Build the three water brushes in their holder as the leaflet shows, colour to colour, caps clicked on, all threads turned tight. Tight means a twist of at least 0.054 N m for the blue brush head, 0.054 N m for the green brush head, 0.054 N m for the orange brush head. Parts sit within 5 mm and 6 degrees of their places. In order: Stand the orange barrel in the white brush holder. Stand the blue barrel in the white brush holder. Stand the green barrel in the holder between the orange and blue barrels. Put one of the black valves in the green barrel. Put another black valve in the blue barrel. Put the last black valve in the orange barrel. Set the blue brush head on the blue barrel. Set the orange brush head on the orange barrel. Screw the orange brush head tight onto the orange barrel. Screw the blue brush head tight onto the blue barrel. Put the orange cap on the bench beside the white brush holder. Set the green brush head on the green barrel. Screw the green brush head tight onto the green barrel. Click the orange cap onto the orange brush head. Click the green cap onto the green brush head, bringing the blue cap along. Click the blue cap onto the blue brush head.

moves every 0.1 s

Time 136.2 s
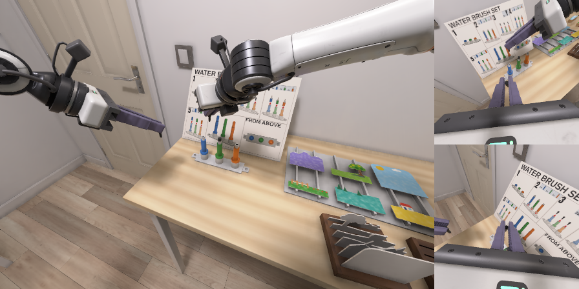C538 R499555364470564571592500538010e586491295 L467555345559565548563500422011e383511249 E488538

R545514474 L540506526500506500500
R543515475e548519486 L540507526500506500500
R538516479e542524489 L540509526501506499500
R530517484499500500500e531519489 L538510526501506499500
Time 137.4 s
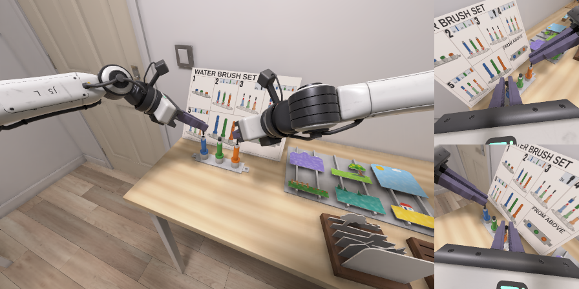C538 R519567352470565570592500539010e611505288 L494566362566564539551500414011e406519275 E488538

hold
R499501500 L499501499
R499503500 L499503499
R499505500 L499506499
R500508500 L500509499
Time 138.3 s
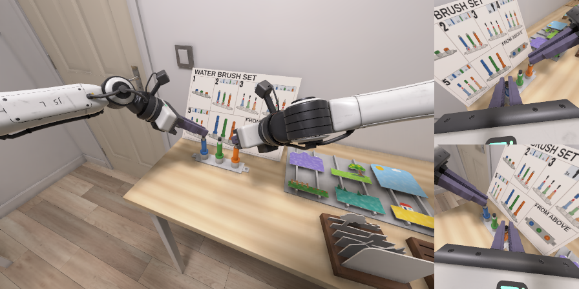C538 R519572352470565570592500539010e610507291 L493571362566564539551500414011e405522275 E488538

L500508500
hold
hold
R500501501500500500500 L500501501500500500500
hold
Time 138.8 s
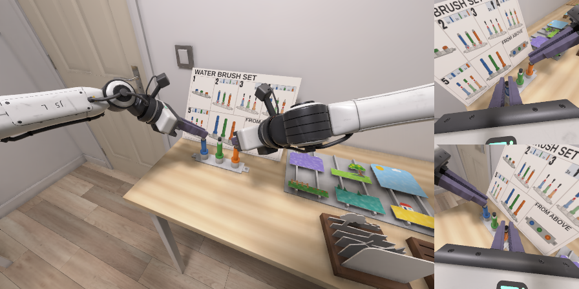C538 R519573352470564571592500539010e610508291 L493572362566564540551500414011e404523275 E488538

hold
hold
R500500500 L500500500
hold
hold
hold
R500500501500500500515 L500500501500500500514
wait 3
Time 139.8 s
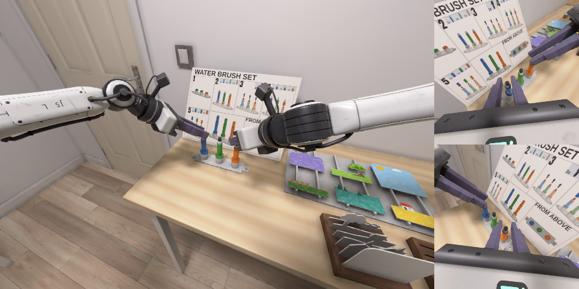C538 R519573352470564571592500539025e610508291 L493572362566564539551500414025e405523275 E488538

hold
R501497497 L498497498
R502492494499500500509 L496492496500500501509
R496486497 L488489492499499502500
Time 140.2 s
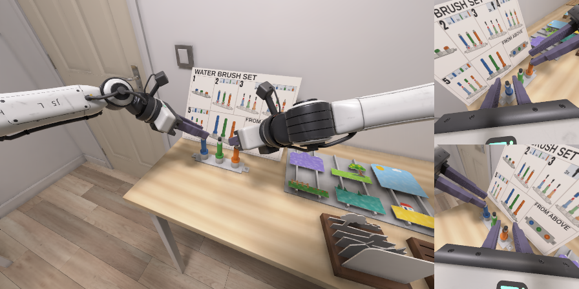C538 R520571351470565570592500539034e611507290 L492571361566564539551500414034e404522274 E488538

R486481504501501500500 L478489487498496502500
R474482512502502500500 L468490482497493503500
R464483520502503501500e459483518 L461491478497492504500
R458487524502503501500e452486520 L459492476497491505500
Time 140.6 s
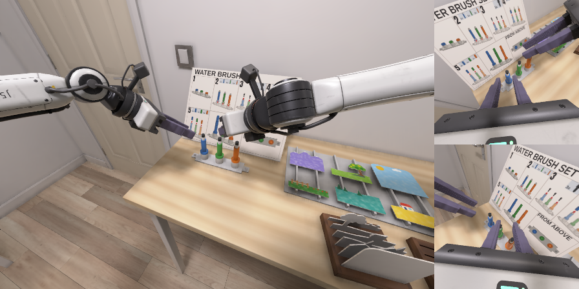C538 R509564356472563572593500537034e600501295 L479566354559568543559500419034e395514265 E488538

R456490526503503501500e451492519 L458493476496491505500
R456492526503503501500e451497517 L458493476496491505500
R457493527503503501500e452500514 L458494476496491505500
R457495527503503501500e453504512 L458495475495491504500
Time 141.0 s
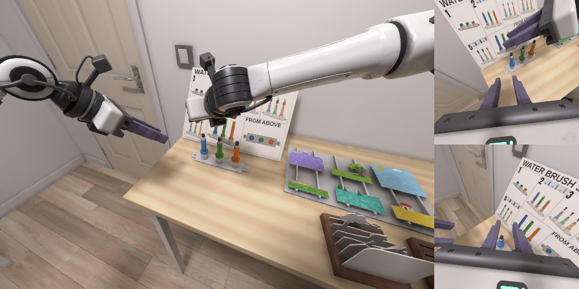C538 R490560367475560576595500532034e578499302 L461563343547574547570501428034e386507251 E488538

R459497526503502501500e454507510 L458495475495492504500
R467499522503502501500 L459496476495492504500
R478501515 L461498478495492504500
R489503508 L469500482496493503500
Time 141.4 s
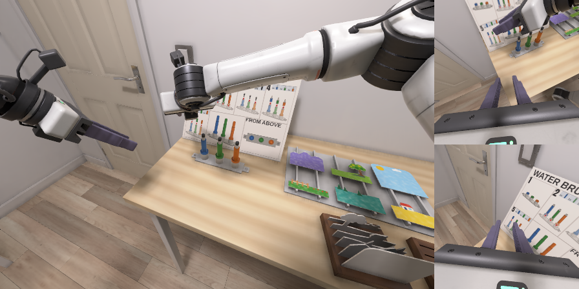C538 R476559376477558578596499529034e562502305 L443562333537580547578500438034e379507237 E488538

R496501504 L479502488497495502500e495499485
L489502494
hold
L500500500500500501500
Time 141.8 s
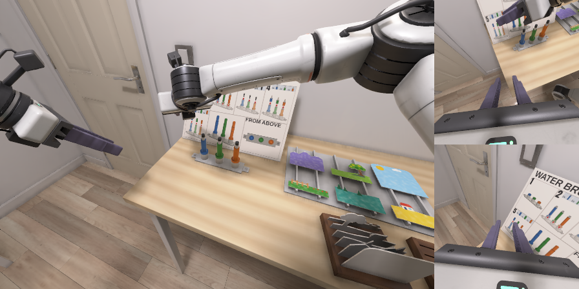C538 R475559377476557578596500529034e561503305 L437562330534582547581500442034e377507233 E488538

L500500500
hold
hold
B500500502
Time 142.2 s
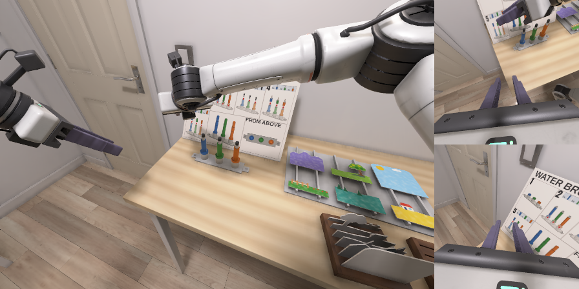C538 R475560377476557578596500529034e561503305 L437562329533582547581501442034e377506233 E488538

B499500508
B497500517
R500500499 B495500526
R499500499 B494500534
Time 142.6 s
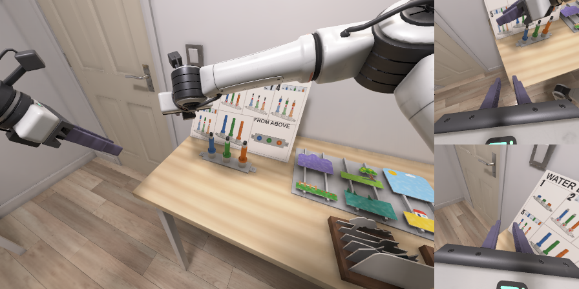C538 R475560377476557578596500529034e562503305 L437562330533582547581501442034e377506235 E488538

L499500499 B493500542
B491499549
R499500499 B490499555
R499499499 B489499561
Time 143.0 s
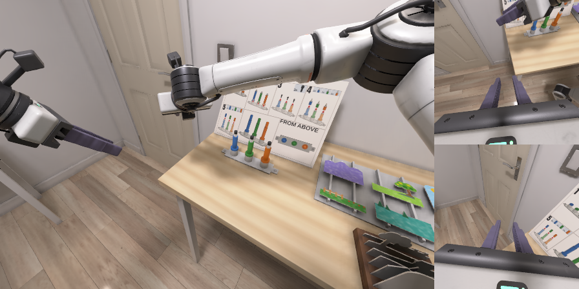C538 R474560377476557578596500529034e563503305 L437562329533582547581501442034e377507236 E488538

B488500567
L499500500 B487500572
B487499575
B487499578
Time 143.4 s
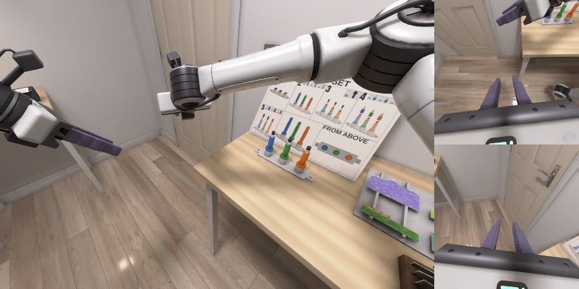C538 R474560377476557578596500529034e563503304 L437562329533582547581500442034e377507237 E488538

R500500500 B486499580
B486499582
L500500499 B485499582
B486499581
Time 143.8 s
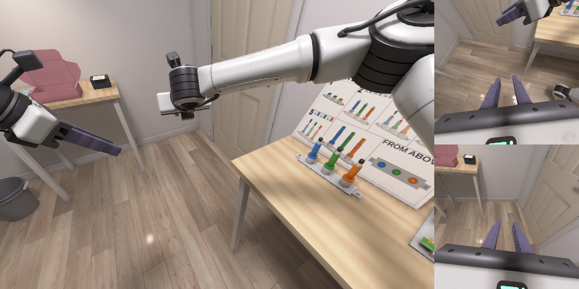C538 R474560377476557578596500529034e563503304 L437562329533582547581500442034e377507237 E488538

B486499579
B486499577
B487499574
B488499570
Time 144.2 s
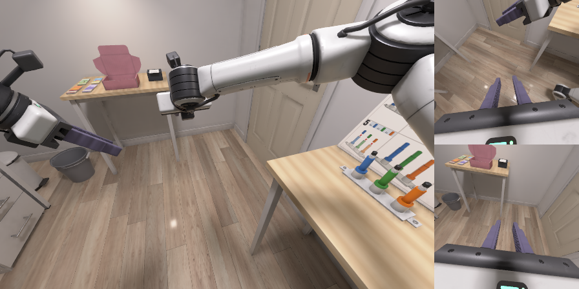C538 R474560377476557578596499529034e560503306 L437562329533582547581500442034e377507232 E488538

B489499565
R501500500 B489499560
B490499553
B492500546
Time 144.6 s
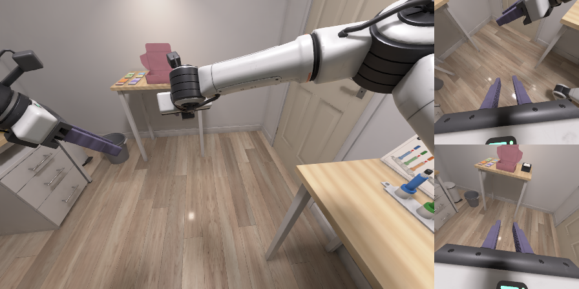C538 R474560377476557579596499529034e562503305 L437562329533582547581500442034e377507235 E488538

R501500501 L501500501 B494500539
B495500531
L501500501 B496500523
R501500500 B497500515
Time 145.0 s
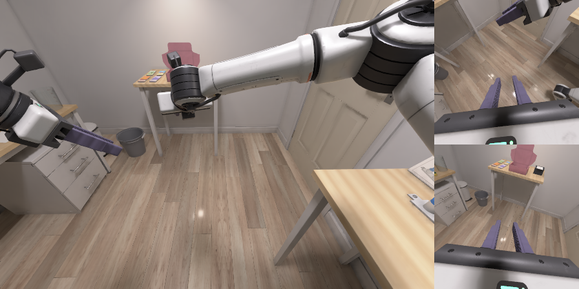C538 R474559377476557578596500529034e561503305 L437562329533582547581501442034e377507233 E488538

R502501500 L501500501
hold
hold
R499500500
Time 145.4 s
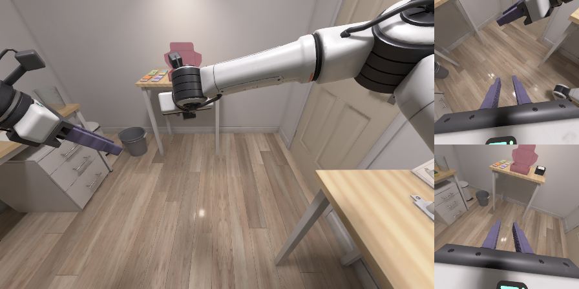C538 R475560377476557578596500529034e561503305 L437562330533582547581501442034e377506233 E488538

hold
hold
R500500500
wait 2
B499500500
B494500500
B487500500
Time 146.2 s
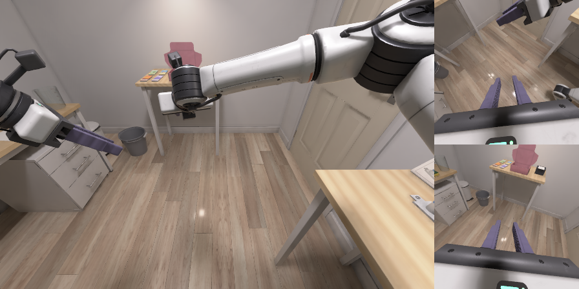C538 R475560377476557578596500529034e561503305 L437562329533582547581500442034e377506232 E488538

B479500499
B472500499
B465500499
B459500499
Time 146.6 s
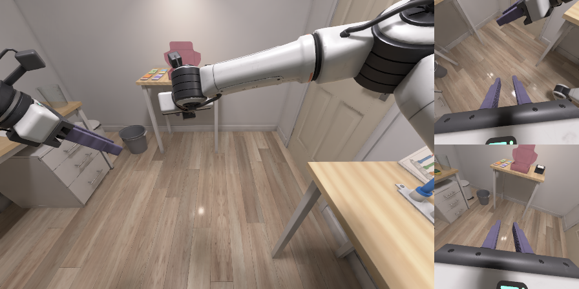C538 R475560377476557578596500529034e561503305 L437562330533582547581500442034e377506232 E488538

B453500499
B448500499
B443500499
B439500499
